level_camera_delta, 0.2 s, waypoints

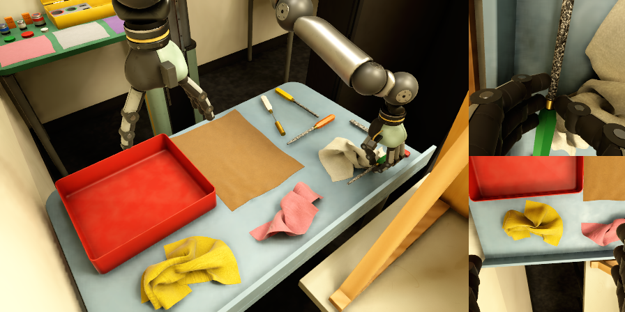R -123 351 438, 0 100 0, 80 0 60, 126, tips 0 -75 145, 23 74 147, 0 74 147, -23 74 147. L 393 657 626, 6 99 -8, -64 10 76, 7, tips 0 16 144, 23 -5 146, 0 -8 146, -23 -13 146. Base. Camera 714, -1 70 71, 100 2 0

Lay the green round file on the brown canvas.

R500500500500500500500 L500500501500500500493t500489495i500506497m500506497r500505498 B500500500
